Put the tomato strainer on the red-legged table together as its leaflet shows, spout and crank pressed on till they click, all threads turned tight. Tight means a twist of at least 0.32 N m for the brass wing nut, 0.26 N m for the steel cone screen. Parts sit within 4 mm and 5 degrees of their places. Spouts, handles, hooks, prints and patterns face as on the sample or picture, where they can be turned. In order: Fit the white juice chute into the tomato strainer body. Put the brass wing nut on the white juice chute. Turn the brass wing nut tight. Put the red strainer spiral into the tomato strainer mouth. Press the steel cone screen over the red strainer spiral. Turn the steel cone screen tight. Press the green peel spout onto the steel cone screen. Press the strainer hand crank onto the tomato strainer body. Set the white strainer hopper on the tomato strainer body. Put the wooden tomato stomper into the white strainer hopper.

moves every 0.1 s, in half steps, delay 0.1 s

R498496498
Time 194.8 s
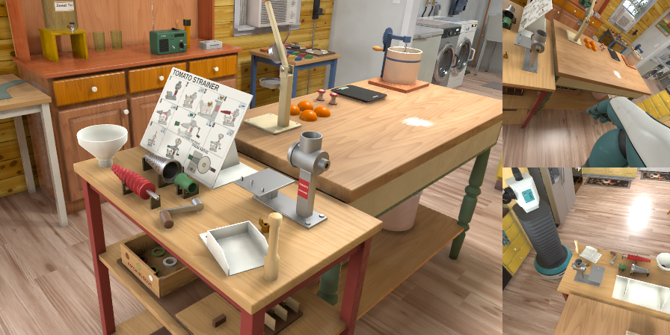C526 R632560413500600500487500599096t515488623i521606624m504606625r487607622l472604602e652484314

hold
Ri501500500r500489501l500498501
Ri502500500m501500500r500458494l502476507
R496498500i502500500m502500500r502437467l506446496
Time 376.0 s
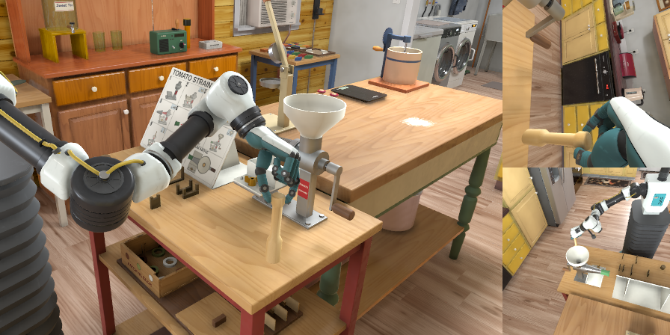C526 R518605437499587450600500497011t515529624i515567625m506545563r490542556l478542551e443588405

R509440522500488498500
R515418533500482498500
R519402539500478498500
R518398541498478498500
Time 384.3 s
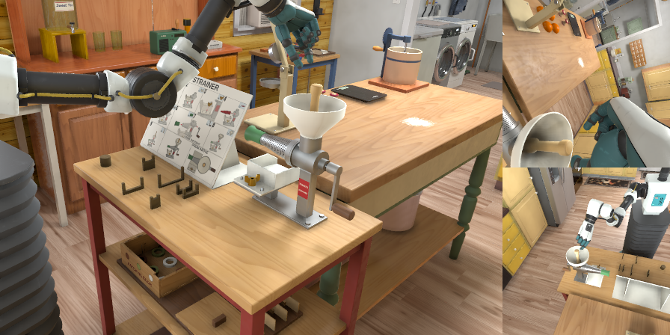C526 R534552503544587478552495585026t515518624i515575625m506544574r490540566l479539559e450565473

hold
hold
hold
hold
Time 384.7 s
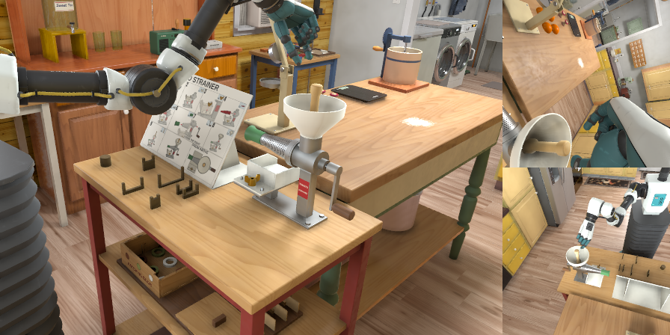C526 R533550503544587478552495585026t515518624i515575625m506544574r490540566l479539559e449564474

R496496500
hold
hold
hold
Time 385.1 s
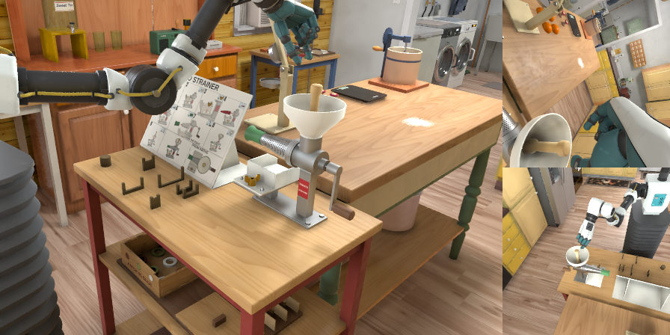C526 R533550503544587478552495585026t515518624i515575625m506544574r490540566l479539559e449564474

hold
hold
hold
hold
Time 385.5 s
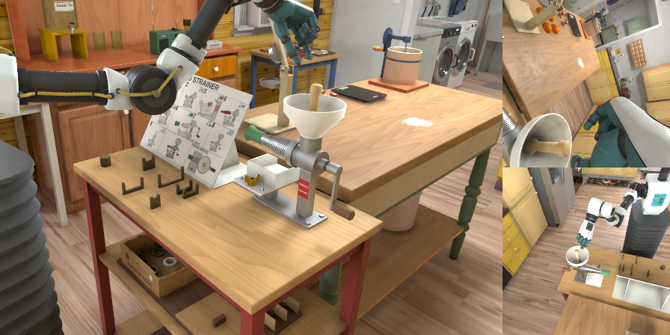C526 R533550503544587478552495585026t515518624i515575625m506544574r490540566l479539559e449564474

done
